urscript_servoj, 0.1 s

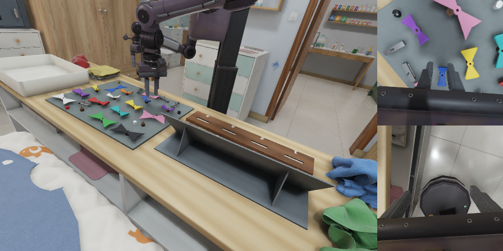R joints 5 0 -19 107 5 -112 30, 442 -108 835, 0 0 -100, -26 -96 0, 110. L joints 84 101 -104 125 -73 -10 48, 282 413 856, 0 0 -100, 90 43 0, 25. Torso joints 727. Base. Camera 184 1130 1157, -9 -84 -53, -99 3 12
servoj([0.0910, -0.0014, -0.3313, 1.8608, 0.0822, -1.9480, 0.5203]) # right
rq_move(0) # right
servoj([1.4600, 1.7630, -1.8112, 2.1815, -1.2703, -0.1788, 0.8335]) # left
rq_move(196) # left
set_torso([0.727])
set_base([0.000, 0.000, 0.0000])

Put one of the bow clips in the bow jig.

servoj([0.0938, -0.0008, -0.3303, 1.8626, 0.0818, -1.9521, 0.5191]) # right
servoj([1.4550, 1.8028, -1.8162, 2.2270, -1.2688, -0.1923, 0.6795]) # left
set_torso([0.726])
